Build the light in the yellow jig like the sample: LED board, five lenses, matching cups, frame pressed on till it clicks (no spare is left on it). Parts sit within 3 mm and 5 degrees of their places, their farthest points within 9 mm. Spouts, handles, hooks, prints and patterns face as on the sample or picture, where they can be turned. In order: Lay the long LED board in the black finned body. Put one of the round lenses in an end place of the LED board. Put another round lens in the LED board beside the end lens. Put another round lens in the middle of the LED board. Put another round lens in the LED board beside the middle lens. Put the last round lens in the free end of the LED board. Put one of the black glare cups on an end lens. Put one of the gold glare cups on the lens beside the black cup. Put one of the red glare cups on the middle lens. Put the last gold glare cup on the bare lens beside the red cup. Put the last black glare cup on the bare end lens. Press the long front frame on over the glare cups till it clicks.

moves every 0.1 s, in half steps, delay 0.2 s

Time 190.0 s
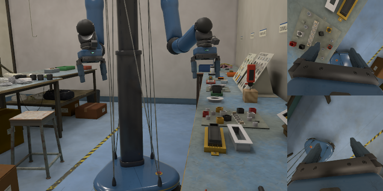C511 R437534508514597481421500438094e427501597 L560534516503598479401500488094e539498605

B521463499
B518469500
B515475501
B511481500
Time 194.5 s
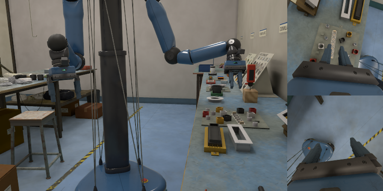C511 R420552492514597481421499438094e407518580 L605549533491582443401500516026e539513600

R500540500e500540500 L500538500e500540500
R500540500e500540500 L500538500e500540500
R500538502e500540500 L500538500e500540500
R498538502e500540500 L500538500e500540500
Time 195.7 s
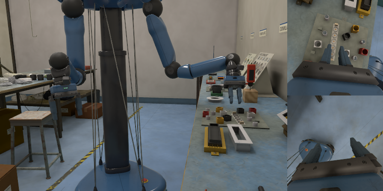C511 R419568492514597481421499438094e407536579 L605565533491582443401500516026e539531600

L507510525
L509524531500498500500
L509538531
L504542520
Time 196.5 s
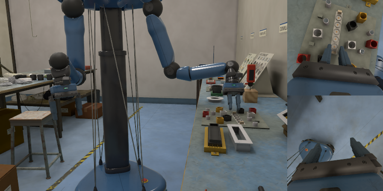C511 R419568492514597481421499438094e407536579 L607576541491582443401500516026e538532603

L500506500
R500500500
L500500500
hold
hold
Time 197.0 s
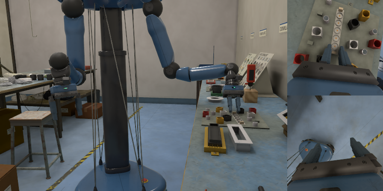C511 R419568492514597481421499438094e407536579 L607578540491582443401500515026e537532603

hold
hold
L500500502
hold
hold
hold
L500498500500500500483
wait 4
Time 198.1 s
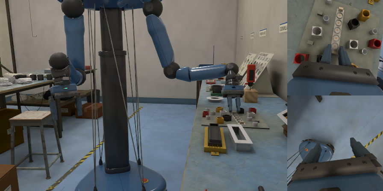C511 R419568492514597481421499438094e407536579 L607578541491582443401500515026e537532603

hold
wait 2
L500492500
L500478498
L493460491
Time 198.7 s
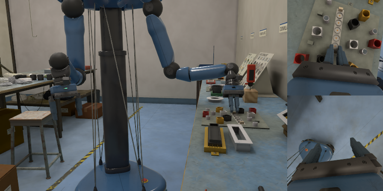C511 R419568492514597481421499438094e407536579 L607578541491582443401500515015e538532603

L484444478500502500500
L469446457500504500500
L455460432
L447478419500504502500
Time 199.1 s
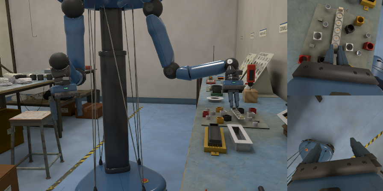C511 R420568492514597481421499438094e407536579 L605568537491582444401500516015e537532601

L443490415
L443496415498504500500
L443500415498504500500
L443500415498504500500
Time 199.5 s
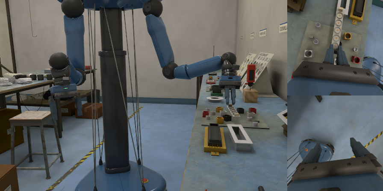C511 R419568492514597481421499438094e407536579 L593564519489582444402499518015e534532596

L443500415498504500500
L443500417500504500500
L445498421500504500500
L452498429
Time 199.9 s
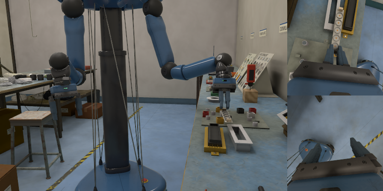C511 R419568492514597481421499438094e407536579 L580564500487582444402500521015e533530589

L459500438498502500500
L465504449
L472506459500502500500
L479508468
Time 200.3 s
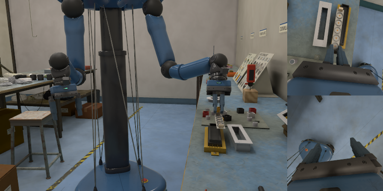C511 R419568492514597481421499438094e407536579 L569565483486582444403500523015e532528582

L483510476
L488510485
L493510493
L498508496
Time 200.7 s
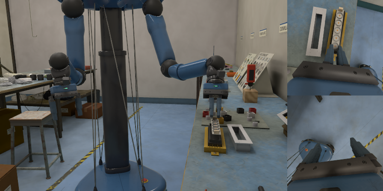C511 R419568492514597481421499438094e407536579 L565567478486582445403500524015e532527578

L500504498
L500502500
hold
hold
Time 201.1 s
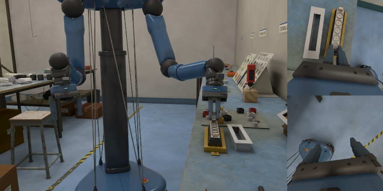C511 R419568492514597481421499438094e407536579 L564568477486582445403500524015e532527578

hold
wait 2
L500502500496502500500
L502502500494502501500
L502504500494502501500
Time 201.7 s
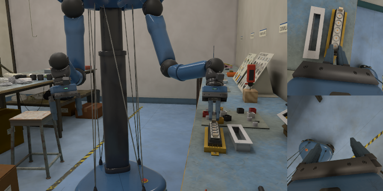C511 R419568492514597481421499438094e407536579 L564569477486581444403500525015e532527578

L500504500
L500506500498500500500
L500506500
L500506502
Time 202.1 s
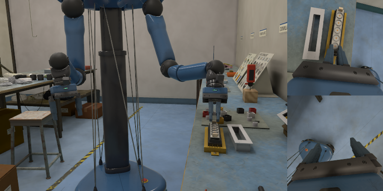C511 R419568492514597481421499438094e407536579 L565570477485580442403500526015e532527579

L500506502
L498506500502500500500
L498504500504500500500
L500502498506500499500
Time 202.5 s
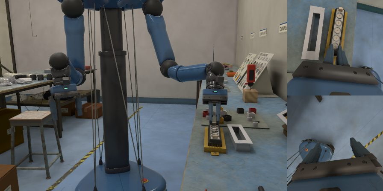C511 R419568492514597481421499438094e407536579 L564572477485580442403500525015e532527579

hold
L500500500502500500500
hold
hold
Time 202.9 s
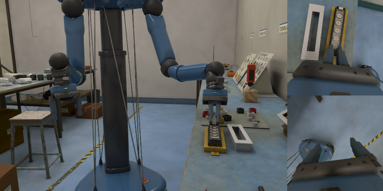C511 R419568492514597481421499438094e407536579 L564572477485582445403500525015e532527578

L500500500500500500516
hold
hold
hold
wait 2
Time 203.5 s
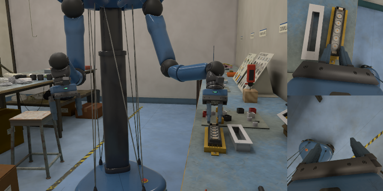C511 R419568492514597481421499438094e407536579 L564572477485582445403500526031e532527578

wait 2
L504488502
L513474505
L533466513496500500500
L556468520490500501500
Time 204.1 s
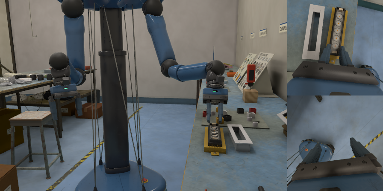C511 R419568492514597481421499438094e407536579 L566569477485582445403500525031e533526578

L575478526486500503500
L588488531483500506500
L592494535481500506500
L592498535480498504500
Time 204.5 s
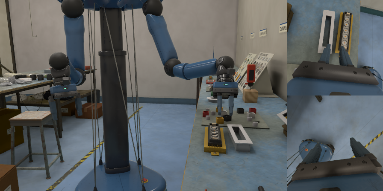C511 R419568492514597481421499438094e407536579 L584564484483574435403500525031e539526580

L590500533480498504500
L586504531482500504500
L573512527484500504500
L559520522486498503500
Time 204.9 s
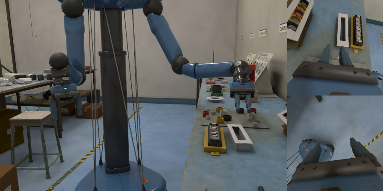C511 R419568492514597481421499438094e407536579 L602564490481565426403500525031e550522583

L540524516490498503500
L525526509494500501500
L513524505
L504518502
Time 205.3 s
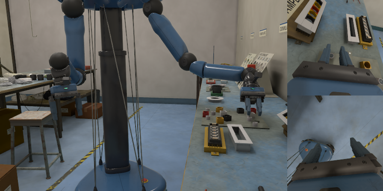C511 R420568492514597481421499438094e407536579 L612570494480558421403500525031e558518583

L502512500
L500506500
hold
hold
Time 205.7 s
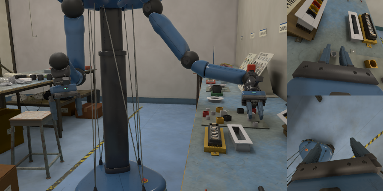C511 R419568492514597481421499438094e407536579 L612573494480558421403500525031e559516582

L500510502
L500518502
L500516502
L500514500
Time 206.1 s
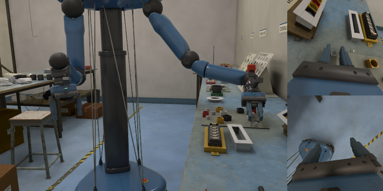C511 R419568492514597481421499438094e407536579 L612575494480558421403500525031e560516582

L500510500
hold
hold
L500500500
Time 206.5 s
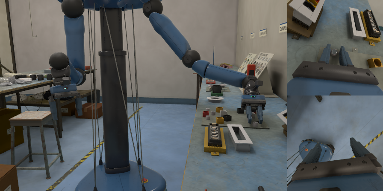C511 R419568492514597481421499438094e407536579 L612577494480558421403500525031e561515581

hold
hold
L500500500500500500486
hold
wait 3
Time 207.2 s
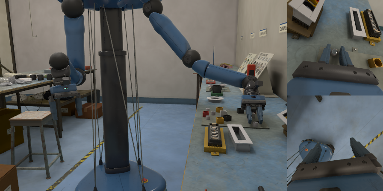C511 R419568492514597481421499438094e407536579 L612577494480558421403500525023e561515581

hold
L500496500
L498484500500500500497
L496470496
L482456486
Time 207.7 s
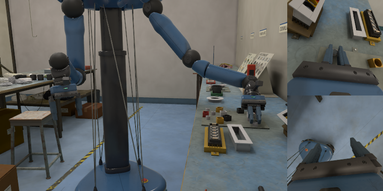C511 R419568492514597481421499438094e407536579 L612576494480558421403500525019e560516582

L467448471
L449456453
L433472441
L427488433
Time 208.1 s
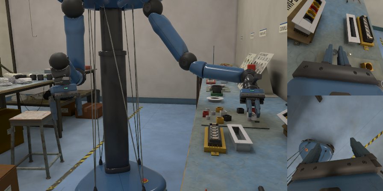C511 R420568492514597481421499438094e407536579 L607567490480558421403500524020e553520581

L424496432
L425498433
L425500433
L425498433
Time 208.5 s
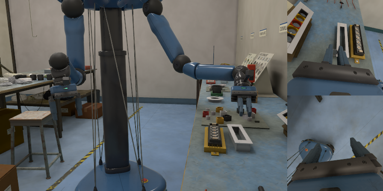C511 R419568492514597481421499438094e407536579 L590564474480558421403500525019e545522577

L427498433
L429500435
L433500441
L442500448
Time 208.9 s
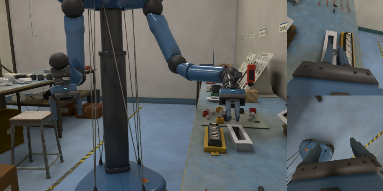C511 R419568492514597481421499438094e407536579 L574564459480558421403500525019e540521570

L451502457
L460504466
L467506471
L476510478
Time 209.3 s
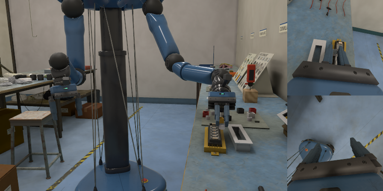C511 R419568492514597481421499438094e407536579 L561565448480558421403500525019e536518564

L482512486
L489510491
L493510495
L498508498
